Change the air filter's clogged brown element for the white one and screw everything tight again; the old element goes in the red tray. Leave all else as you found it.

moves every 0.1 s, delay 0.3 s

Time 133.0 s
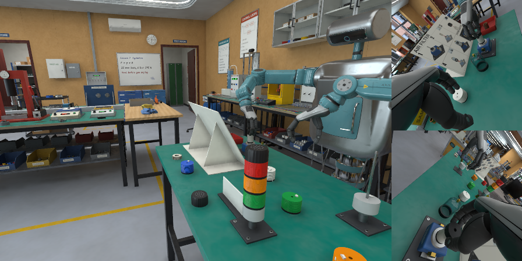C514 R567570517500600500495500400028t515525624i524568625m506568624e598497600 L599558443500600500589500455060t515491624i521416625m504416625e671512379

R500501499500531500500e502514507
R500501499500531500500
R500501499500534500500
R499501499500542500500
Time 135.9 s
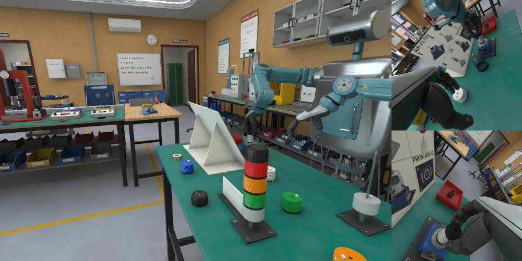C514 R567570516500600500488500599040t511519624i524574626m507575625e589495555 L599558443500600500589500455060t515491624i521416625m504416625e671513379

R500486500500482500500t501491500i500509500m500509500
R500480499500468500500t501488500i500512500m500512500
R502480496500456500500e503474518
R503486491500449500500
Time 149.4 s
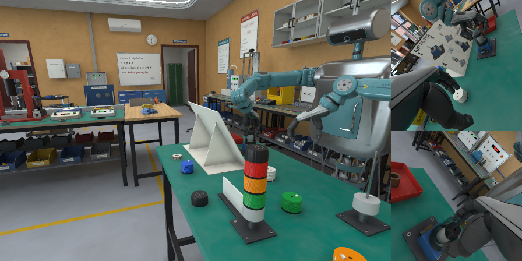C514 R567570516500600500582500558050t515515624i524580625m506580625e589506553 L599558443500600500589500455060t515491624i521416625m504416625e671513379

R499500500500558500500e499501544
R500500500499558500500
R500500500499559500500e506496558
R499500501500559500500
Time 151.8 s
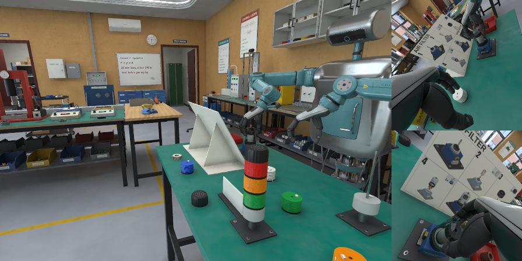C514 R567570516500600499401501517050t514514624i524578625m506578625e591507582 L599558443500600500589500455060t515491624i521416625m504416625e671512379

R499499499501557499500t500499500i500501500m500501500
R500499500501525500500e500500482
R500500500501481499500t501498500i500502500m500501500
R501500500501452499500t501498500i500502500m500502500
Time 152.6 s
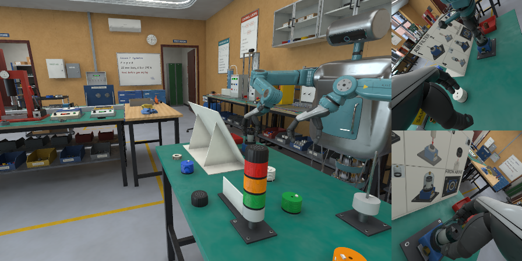C514 R567570516500600500424500565055t514511624i524581625m506581626e589500571 L599558443500600500589500455060t515491624i521416625m504416625e671513379

R501500501500442500500t501500500e516493550
R500501501499445500500i500501500
R499500501499448499500e515492532
R499500501499454499500
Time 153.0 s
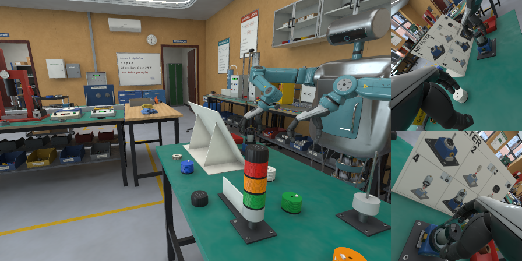C514 R567570516500600501401500486065t515506624i524586625m506587626e594496591 L599558443500600500589501455060t515491624i521416625m504416625e671512379

R499499500499463500500
R499500500499470500500
R498500500500473499500
R498500500500474500500e499503499
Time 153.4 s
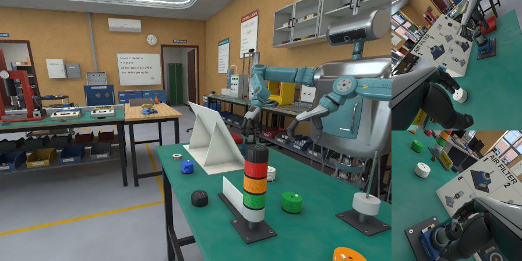C514 R568570516500600501435500424065t515507624i524587625m506587626e599492600 L599558443500600500589500455060t515491624i521416625m504416625e671512379

R498499500500473500500e499520504
R500501501500471500500
R500500500500469500500
R501500500500466500500
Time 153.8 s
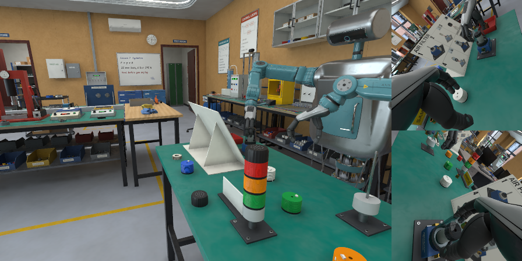C514 R567570516500600500468500405065t515507624i524587625m506587626e599493600 L599558443500600500589500455060t515491624i521416625m504416625e671513379

R501500500500458500500
R500500500500449500500
R500500499500444500500e484511455
R500500499500442500500
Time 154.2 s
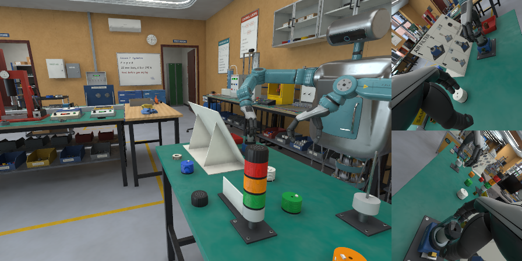C514 R567570517500600501515501401065t515507624i524587625m506587626e596502596 L599558443500600500589500455060t515491624i521416625m504416625e671513379

R500500499500442500500
R500501500501442500500e492502441
R500501500501441501500
R499500500501441502500t500503500i500497500m500497500
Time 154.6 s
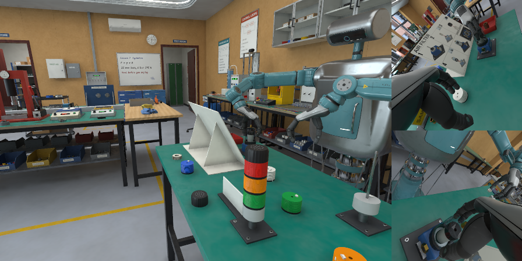C514 R567570516500600499581499442065t515507624i524587625m506587626e590507576 L599558443500600500589500455060t515491624i521416625m504416625e671512379

R499500500501442502500t500509500i500491500m500491500e502494459
R499500501502447501500t500512500i500488500m500488500
R499499501502467501500t500511500i500489500m500490500
R499500500t500501500i500500499m500500499
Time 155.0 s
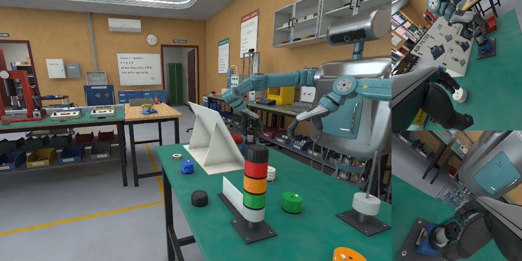C514 R568570516501600498598500522063t515508624i524585625m506585626e588506557 L599558443500600500589500455060t515491624i521416625m504416625e671512379

Rt500507499i499498499m500499498
Rt501513498i499496499m500496498
Ri499494500m500494499
R499500501500514501500t501514498i500491499m500491498
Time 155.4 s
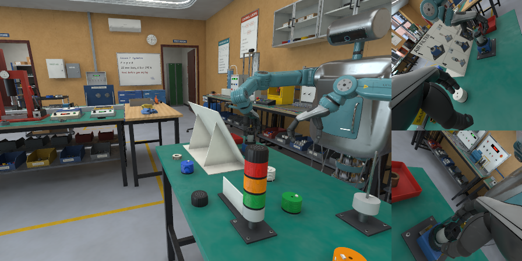C514 R568570516501600500582499558052t515513625i524580625m506579626e589505553 L599558443500600500589500455060t515491624i521416625m504416625e671512379

R500500501500537501500i500490499
R500500501500553500500e497503529
R499500501500558500500
R499500500500558500500
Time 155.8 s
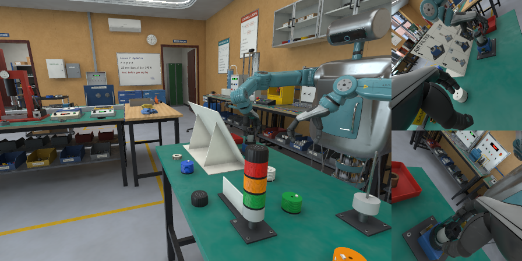C514 R567570516500600500589500546050t514515624i524580625m506580625e588506556 L599558443500600500589500455060t515491624i521416625m504416625e671512379

R499500500499559500500e503498554
R499500501499559500500
R499500501499559500500
R499500501499558500500e515490552
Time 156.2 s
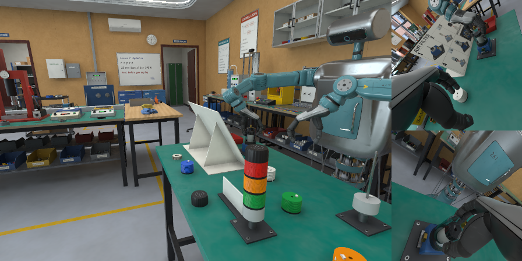C514 R567570516499600501594501467050t514514624i525579625m506579625e589506574 L599558443500600500589500455060t515491624i521416625m504416625e671513379

R500500501499557500500t503515498m500492499
R500500500499551500500
R500500500499540500500e510481520
R500500500499532500500
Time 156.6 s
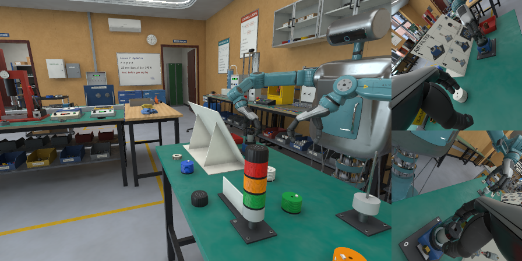C514 R567570516500600501538501408049t514514624i525579625m506579625e595502595 L599558443500600500589500455060t515491624i521416625m504416625e671512379

R500500500499530500500
R501500500500529500500e503484502
R501500500500529500500e503500506
R501500500500529500500
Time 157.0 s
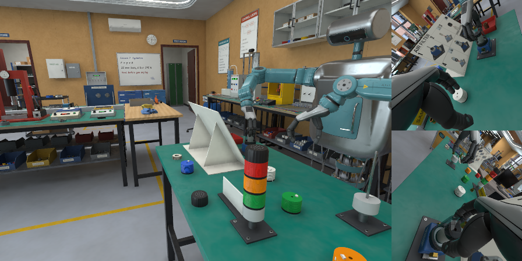C514 R567570516500600501483501402049t516514624i525579625m507578625e599495600 L599558443500600500589500455060t515491624i521416625m504416625e671513379

R500500500500530500500
R500500499500534500500
R500500499500542500500
R500500499499549500500
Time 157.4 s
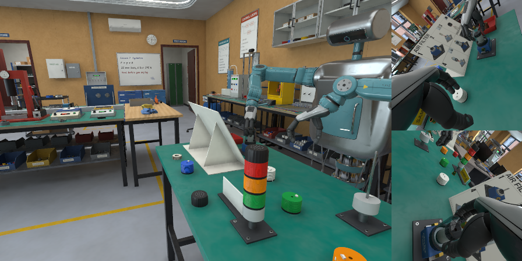C514 R567570517500600501444500417049t515514624i525579625m506579625e599496601 L599558443500600500589500455060t515491624i521416625m504416625e671513379

R500500499500555500500e484508465
R500500499500558500500
R499500499500559500500e484506447
R499500499501559500500
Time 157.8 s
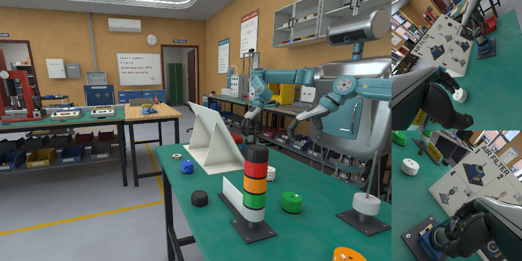C514 R567571517500600500406500465049t515514624i524579625m506578625e595500593 L599558443500600500589500455060t515491624i521416625m504416625e671513379

R500500499501559500500e492507448
R500500499501559500500t503511499i499496500m500496499e496500451
R500500499501558500500t501503500i500499500m500499500e498500456
R500499499501545500500t501499500i500501500m500501500
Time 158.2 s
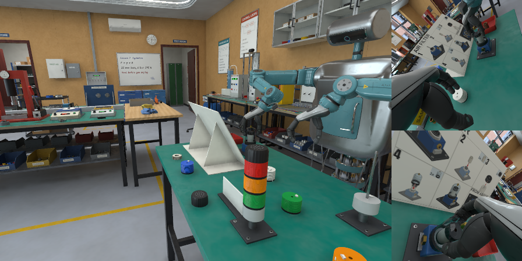C514 R567571517500600499411501546050t514513624i524578625m506578625e589503573 L600558443500600500589500455060t515491624i521416625m504416625e671512379

R500499499501503499500t501499500i500502500m500501500
R500500500500464499500t501498500i500502500m500502500
R501500501500445499500t500497500i500503500m500502500e501484534
R501500500501442500500t500493500i500507500m500507500
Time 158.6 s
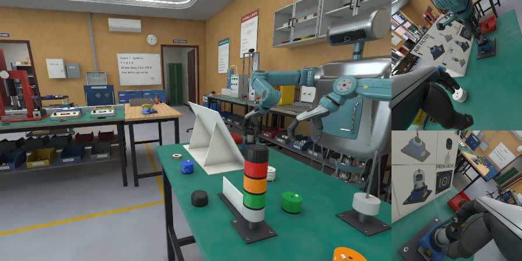C514 R567571516499600500460500592052t513512624i524579625m506580625e588504562 L599558443500600500589500455060t515491624i521416625m504416625e671513379

R501500500500442500500t501495500m500506500
R501500500500443499500t501497500e510490549
R500500501500443499500t501500500
R500500500500443500500t500501500e517493548
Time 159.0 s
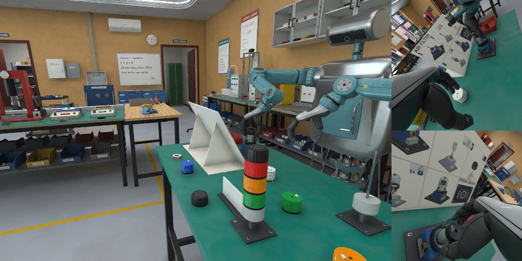C514 R567571516500600500407500538062t514507624i524584625m506584625e590498578 L599558443500600500589500455060t515491624i521416625m504416625e671513379

R500500501499445500500
R500500501499449499500e514489528
R499500501499459499500
R498499500499468499500
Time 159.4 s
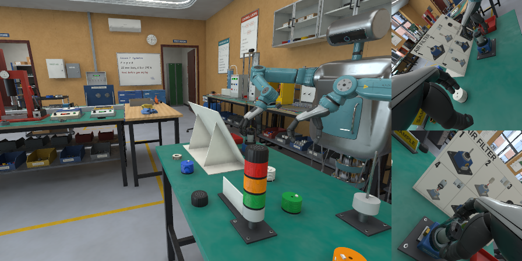C514 R568571516500600501410500457065t515506624i524587625m506587625e597495596 L599558443500600500589500455060t515491624i521416625m504416625e671512379

R498500500499474499500
R498500500500475500500
R498500500500474501500e498506498
R499500499500473500500e498522503
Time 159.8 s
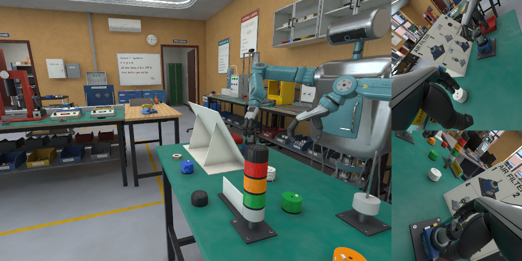C514 R568571516500600500447501415065t515507624i524587625m506587625e599490599 L599558443500600500589500455060t515491624i521416625m504416625e671512379

R500500500500471499500
R500499501500470500500
R500500500500465500500
R500500499500455500500
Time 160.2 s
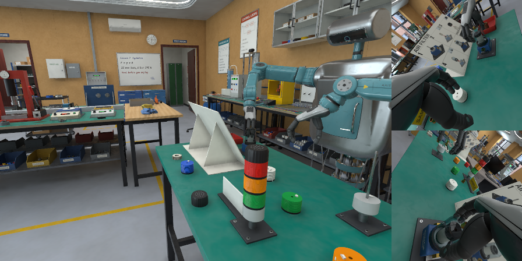C514 R567571516500600501482501402065t515507624i524587625m506587625e598496599 L599558443500600500589500455060t515491624i521416625m504416625e671513379

R500500499499447500500
R501500500499443500500e485511455
R501501500500442500500
R500500499501442501500
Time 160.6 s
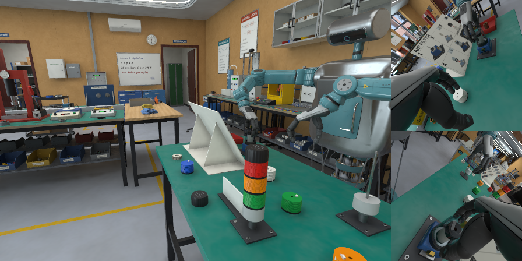C514 R567570516500600500538500407065t515507624i524587625m506587625e594505591 L599558443500600500589500455060t515491624i521416625m504416625e671512379

R499501500501442501500e494501443
R499500500501442501500
R499500500501442501500t500506500i500495500m500495500
R500500500502442501500t500511500i500489500m500489500e503494462
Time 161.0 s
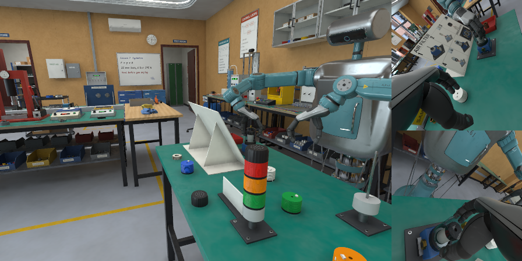C514 R567570516500600499594499465065t515507624i524587625m506587625e588507569 L599558443500600500589500455060t515491624i521416625m504416625e671512379

R499500501502452502500t500512500i500488500m500488500
R498499501501474502500t500503500i499499500m500499500
R499500501501492501500t500506500i499498500m500500499
Rt501512498i499496499m500497498
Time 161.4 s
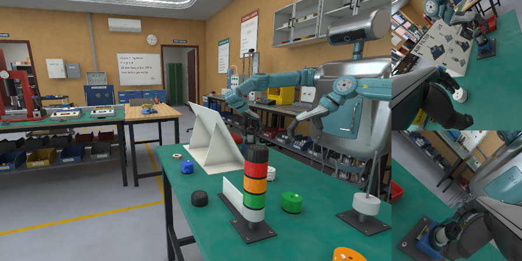C514 R568571516501600499589499545052t515513624i524580625m506580625e588505554 L599558443500600500589500455060t515491624i521416625m504416625e671513379

R499500500t501514498i500494499m500495498
Rt501515498i500491499m500492499
R500500501500503501500
R500500501500521501500
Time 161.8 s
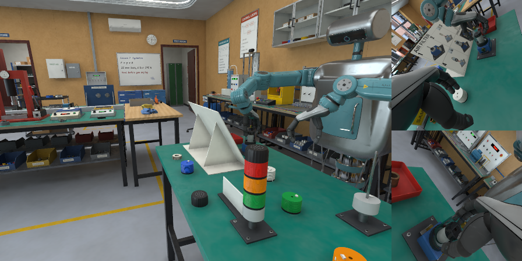C514 R567571516501600500582500557050t515514624i523580625m506580625e589505553 L599558443500600500589500455060t515491624i521416625m504416625e671513379

R499500500500542500500e499504519
R499500500500555500500t502515498
R499500500500558500500e499501542
R499500501499559500500
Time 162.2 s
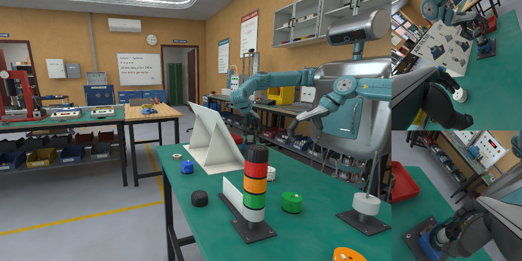C514 R567571516500600500592500540050t514515624i524579625m506579625e588506556 L599558443500600500589500455060t515491624i521416625m504416625e671513379

R500500501499559500500e504497557
R500500500499558500500
R500500500500558500500e514492556
R500500500500557500500
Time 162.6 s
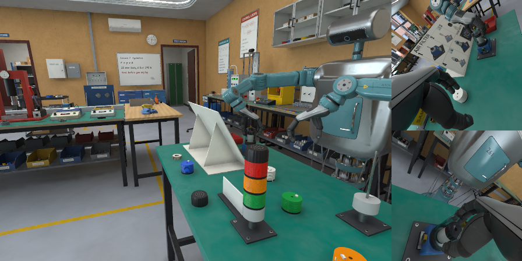C514 R567571516500600500591500459050t514515624i524579625m506579625e589506576 L599558443500600500589500455060t515491624i521416625m504416625e671513379

R500500500499554500500e516484541
R500500500499546501500
R500500500499537501500e508476514
R500500500499530500500
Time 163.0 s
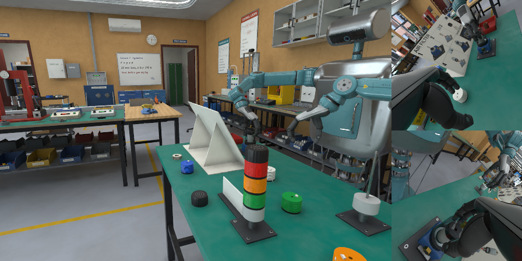C514 R567571516500600501532501405050t515515624i524579625m506579625e596502595 L599558443500600500589500455060t515491624i521416625m504416625e671513379

R500500500500528500500
R500500500500528499500e503488503
R501500500500528499500e502503504
R501500499500529500500e502516508
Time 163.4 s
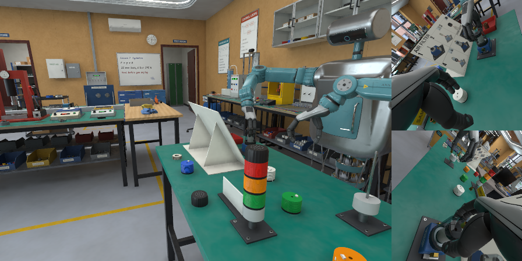C514 R567571517500600500481500402050t515514624i524579625m506579625e599492599 L599558443500600500589500455060t515491624i521416625m504416625e671512379

R500500499500529500500e501521507
R500501500500535500500t504515498e499528502
R499500500500546500500
R499500500500555500500
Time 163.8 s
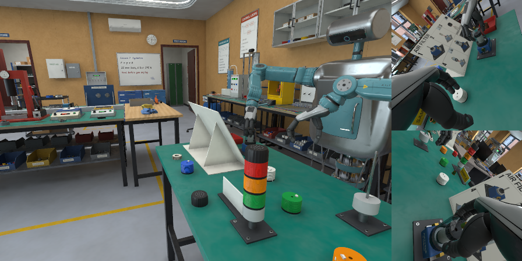C514 R568571516500600500443500417049t514514624i524579625m506579625e599497602 L599558443500600500589500455060t515491624i521416625m504416625e671513379

R500500499500559501500
R500500499501559500500e482511450
R499500499501559500500e484505445
R499500499501559500500e488504445
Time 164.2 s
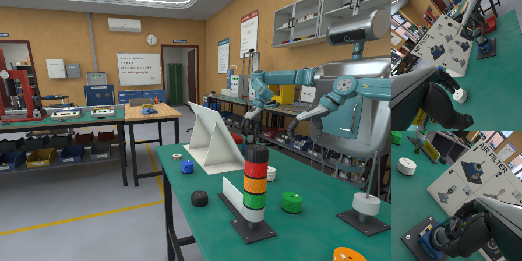C514 R567571517501600499404500471050t516514624i524579625m506579625e595505593 L599558443500600500589500455060t515491624i521416625m504416625e671513379

R500500499501558500500e492497447
R500500499501558500500e495484448
R500500500501559500500e499476451
R500499500501547499500t508516498e501481463
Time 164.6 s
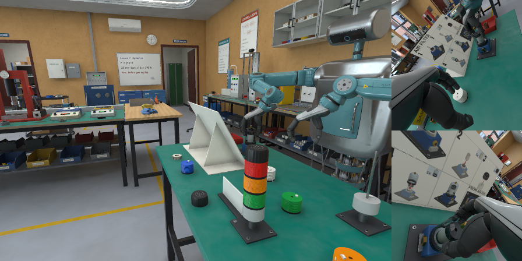C514 R567571516500600499415501552050t514514624i524578625m506578625e589506572 L600558443500600500589500455060t515491624i521416625m504416625e671512379

R500499500501525499500t511516498i498494499
hold
Rt514516498m499492498
hold
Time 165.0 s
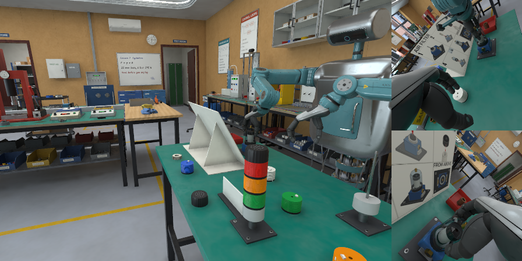C514 R567571516500600500468500595049t509515624i525578625m507580625e588499558 L599558443500600500589500455060t515491624i521416625m504416625e671513379

Rt510512500i498495500m499494499
Rt503504500i499498500m500498500e501495498
Rt499500500i500501500m500501500
Rt499499500m500502500
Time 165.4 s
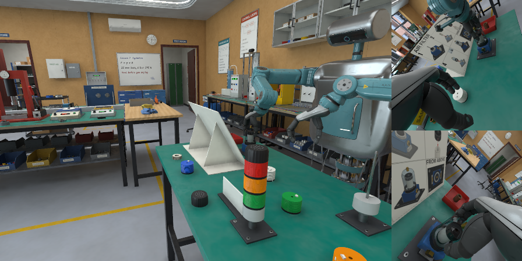C514 R567571516500600500470500595049t510515624i525578625m507579625e588499558 L599558443500600500589500455060t515491624i521416625m504416625e671513379

Rt500498500i500502500m500502500
Rt500498500i500502500m500503500
Rt502495500i500505500m500505500
Rt504496500i499504500m500503500
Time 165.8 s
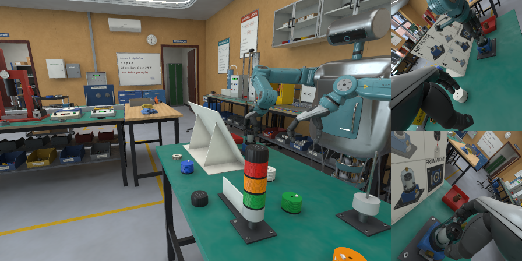C514 R567571516500600500471500596053t508512624i525580625m507581626e588498557 L599558443500600500589500455060t515491624i521416625m504416625e671512379

Rt505498500i499503500
Rt504500500
R500497500t503498500i499503500m500502500
R500480500500496500500t502492500i499508500m500508500e502478502
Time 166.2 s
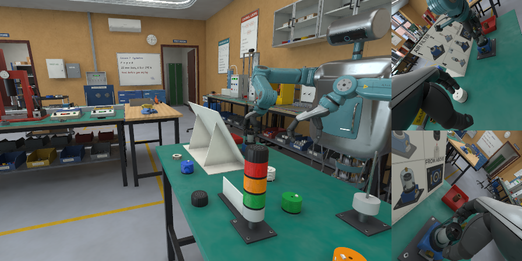C514 R567571516500600500471500596061t512508624i525584625m507585626e588498557 L599558443500600500589500455060t515491624i521416625m504416625e671512379

R500461501500490500500t501489500i500512500m500511500e504463507
R500450507500477500500i500509500e506457524
R500451517500465500500e508463543
R498465536500459500500e512473566
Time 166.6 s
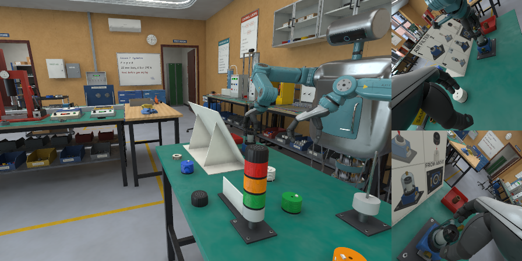C514 R567563516500600500465500594074t515502624i524591625m507592626e589490559 L599558443500600500589500455060t515491624i521416625m504416625e671512379

R498481552500458499500e518491586
R498492561500458499500
R498493560500458500500
R500494556500458500500
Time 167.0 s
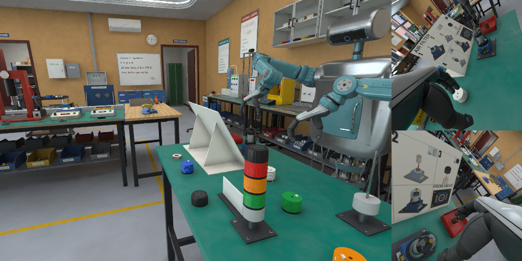C514 R567548530500600500421500561083t515498624i524596625m507596626e595479584 L599558443500600500589500455060t515491624i521416625m504416625e671513379

R500494548501460500500
R499497530501475501500
R499499512500490500500
hold
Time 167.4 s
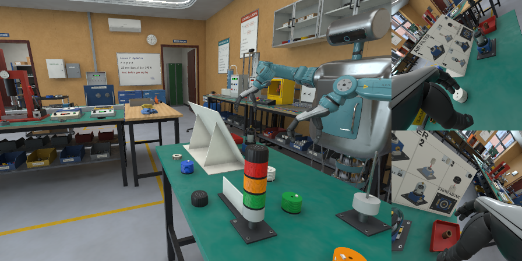C514 R568545553500600500400500506083t515497624i524596625m507596626e618491621 L599558443500600500589500455060t515491624i521416625m504416625e671513379

hold
hold
hold
hold
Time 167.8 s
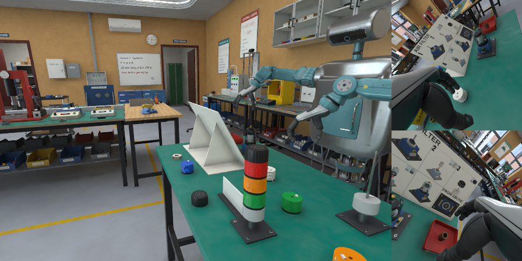C514 R567544556500600500400500496083t515497624i524596625m507596626e622494625 L599558443500600500589500455060t515491624i521416625m504416625e671513379

hold
hold
hold
hold
